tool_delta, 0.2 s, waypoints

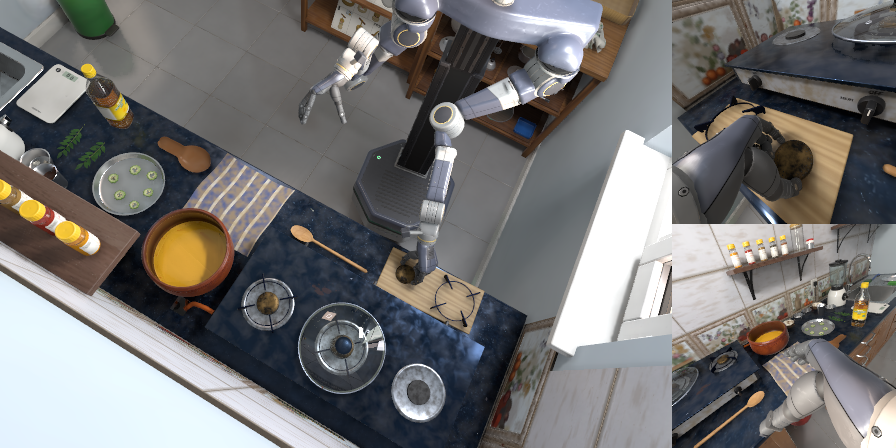R 39 1052 718, 3 64 -76, -99 -6 -9, 96, tips 15 -12 123, 21 106 124, 4 106 125, -13 107 122, -28 104 102. L 341 1362 346, -34 93 -16, -41 1 91, 39, tips 16 -10 124, 15 -84 125, 6 -44 69, -10 -41 62, -21 -39 56. Base. Camera 1386, 7 93 35, 100 -7 0

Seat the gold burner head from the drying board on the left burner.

R500500500500500500500 L509500504500500500485t500497500i500504500m500500500r500500500l500500500
